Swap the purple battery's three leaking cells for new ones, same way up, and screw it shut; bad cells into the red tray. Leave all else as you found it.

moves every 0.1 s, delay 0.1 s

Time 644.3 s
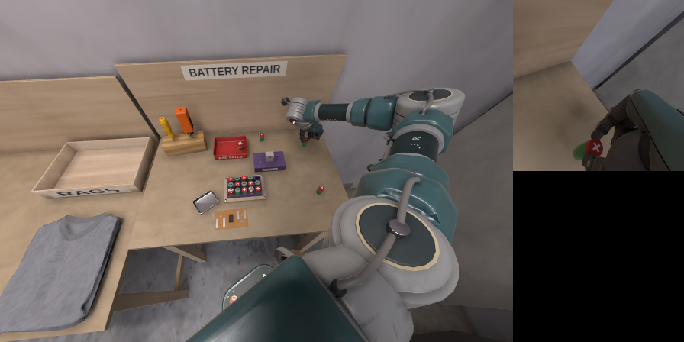C557 R553639384500600500591500541007t515530624i516561626m507544568r490540560l479541554e585558320 E465556

R445478456499532500500m500500497r500501497l500500498e472498521
R443490454499533500500t501513496m500500497l500501498e464503524
R444496455499534500500
R444499453499534500500i502488496m500501498r500501499l500501498e461508520
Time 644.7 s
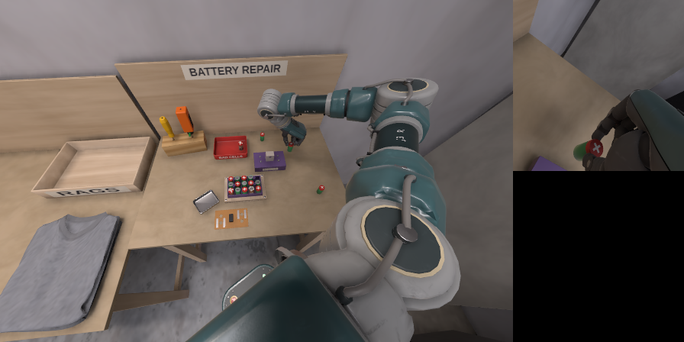C557 R532633366500600500600500496007t515530624i515561625m507544564r490541557l478541552e573559329 E465556

R444499453499534500500e460497519
R444499454499533500500e458488518
R449500459499530500500r500501499e462491514
R458501465499526500500
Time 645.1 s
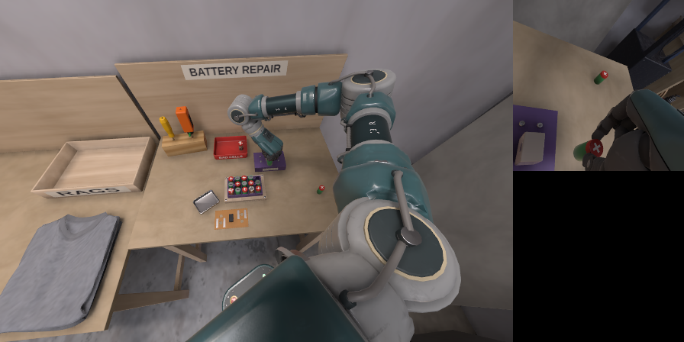C557 R512633350500600501590500457008t515530624i515561625m507545563r490542557l478542551e561558335 E465556

R470507474499519500500
R483517485499511500500
R492522492500505501500
R497520496
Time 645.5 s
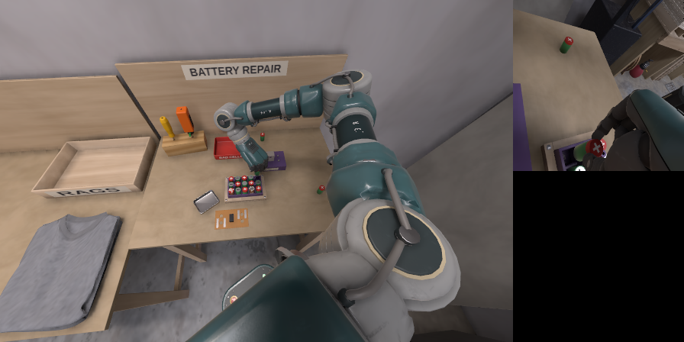C557 R502638342501600500578499438008t515530624i515561625m507545563r490542556l478542550e552559337 E465556

R499512498
R500505499500500500500
hold
hold
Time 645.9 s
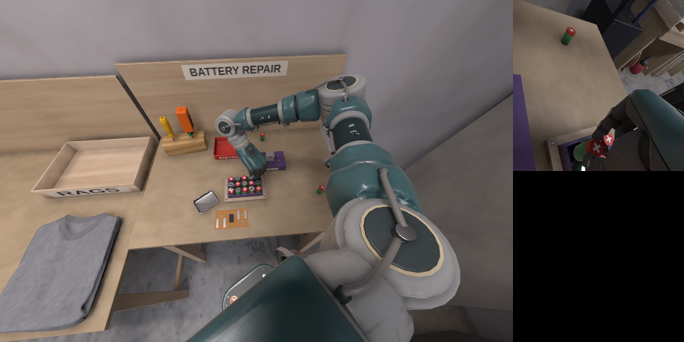C557 R501643341500600500578500437008t515530624i515561625m507545563r490542556l478542550e550562337 E465556

hold
R501501499
R502503500
R502504500
R501503500
R500503498
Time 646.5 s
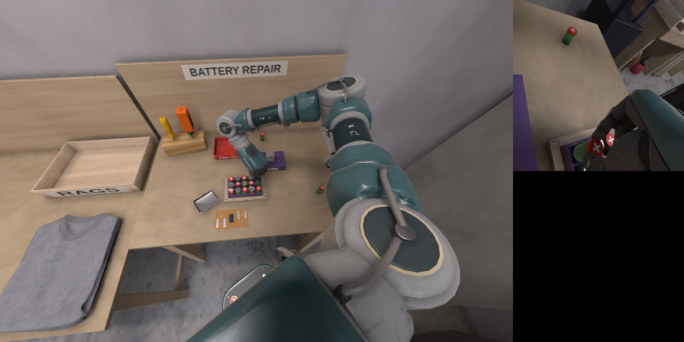C557 R502644342500600500577500437008t515530624i515561625m507545563r490542556l478542550e550563337 E465556

R500504497
R500505496
R500505497
R500505498
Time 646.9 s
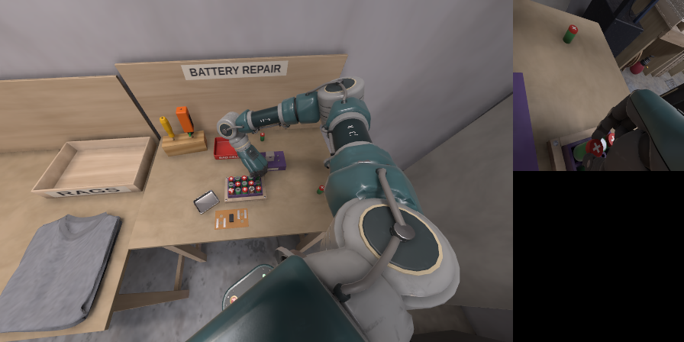C557 R502646341500600500578500437008t515530624i515561625m507545563r490542556l478542550e550564337 E465556

R499505499
R499505499
R500505499
R500505499
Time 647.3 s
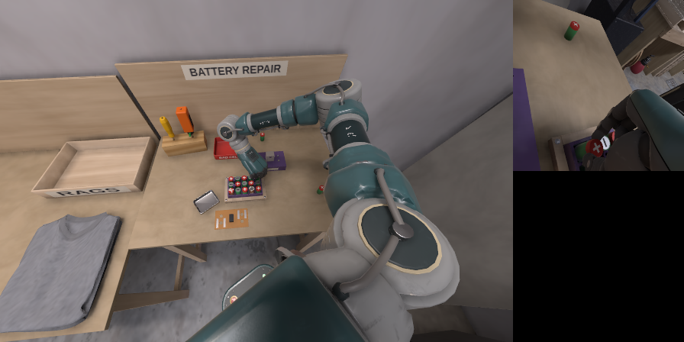C557 R502648341500600500578500437008t515530624i515561625m507545563r490542556l478542550e549565337 E465556

R500505499
R499505498
R499505498
R500504498
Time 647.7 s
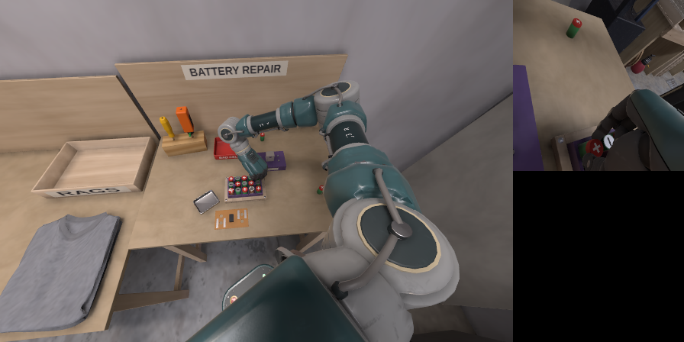C557 R502651341500600500578500437008t515530624i515561625m507545563r490542556l478542550e549566337 E465556

R500501499
hold
hold
Rt502511497i502489497
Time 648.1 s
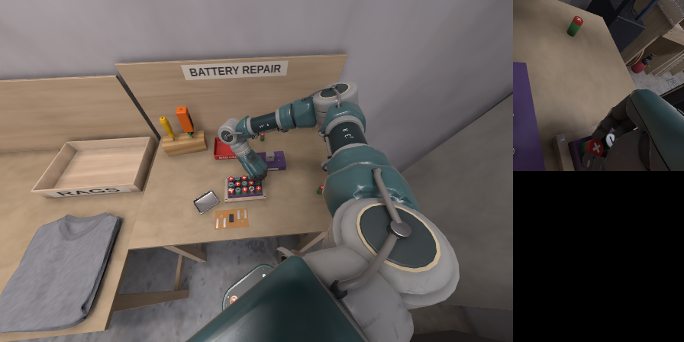C557 R502652341500600500578500437008t515530624i515561625m507545563r490542556l478542550e549566337 E465556

Rt501505499i501496499
R500498498t500499500i500501500
R500496498
R500491499t500498500i500501500
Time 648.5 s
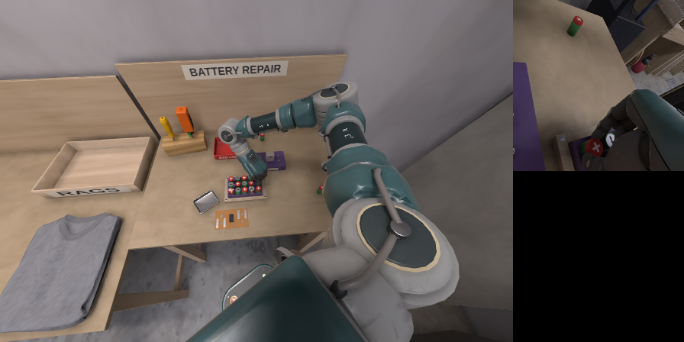C557 R502651341500600500578500437010t516529624i516563626m507545563r490542556l478542550e549566337 E465556

R498485498t500498500i500502500
R493480494t500497500i500504500m500500501r500500501l500500501
R486478489i499504500m500501503r500498503l500499501
R474485483m500498507r500498506l501498505
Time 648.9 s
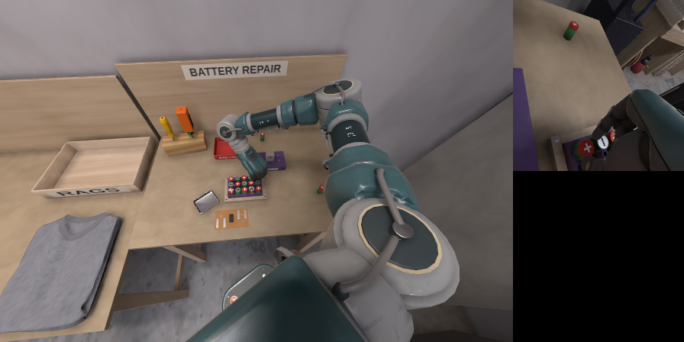C557 R501646340500600500577500437013t516527624i516565625m507545563r490542556l478542551e549564337 E465556

R463494476m499498508r500499504l501497505
R457499472r500500503l501499505
R457500471m499501503r500500502l500500504e462505502
R465504477m500500502e468506500
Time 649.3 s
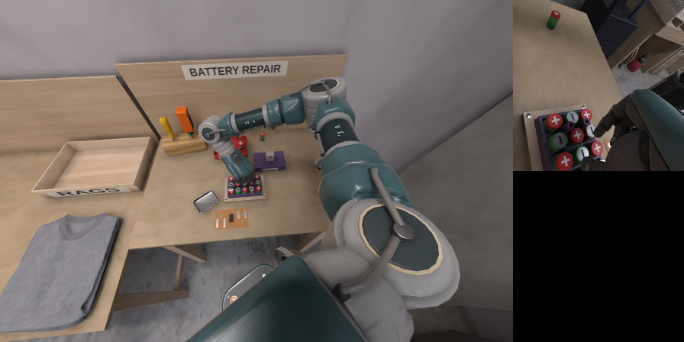C557 R485642331500600500578500437015t515526624i515568626m506543571r490540562l479539557e535565339 E465556

R476508483m500500502r500500502l500500502e476506499
R488511491m500500502r500500502
R496510496r500500502
R500507499r500500502
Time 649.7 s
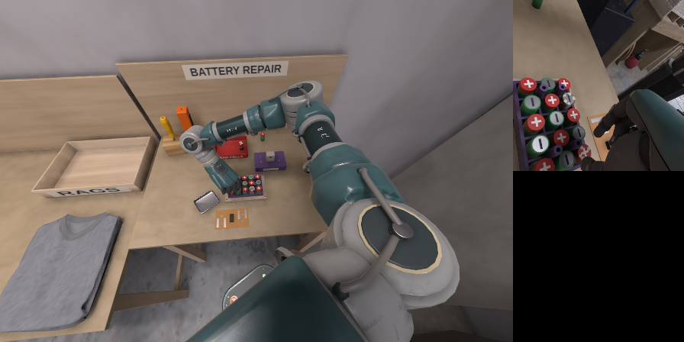C557 R477646325500600500577500437015t515526624i515568626m506543573r490540564l479539559e529567338 E465556

R500502498499500500500
hold
R499499498500500500500
R500500499
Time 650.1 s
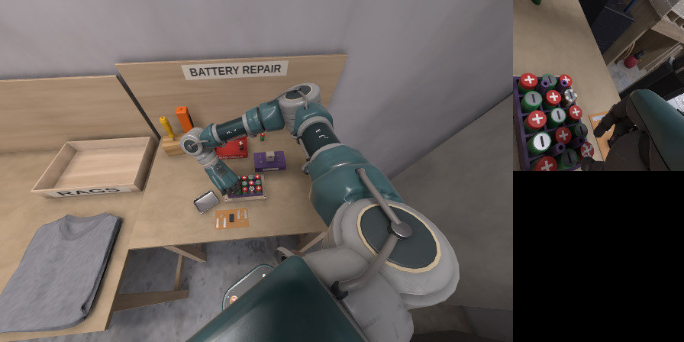C557 R477647325500600499577499437015t515526624i515568626m506543574r490540566l479539559e528568338 E465556

R500502499
R500504499
R499506499
R499506499501500500500
